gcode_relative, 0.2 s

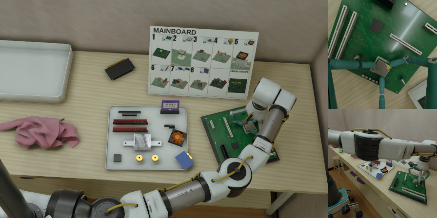R 596 -628 5, 0 0 -100, 90 44 0, 42, tips 0 -26 167, 24 13 168, -25 13 167. Base. Camera -183 -371 1472, 48 6 -88, 17 -99 3

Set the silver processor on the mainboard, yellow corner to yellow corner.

G91 G1 X-1.0 Y-1.2 Z-0.3 A0.0 B0.0 C0.0 S26.6
M100 (middle) 1.0 0.1 0.4
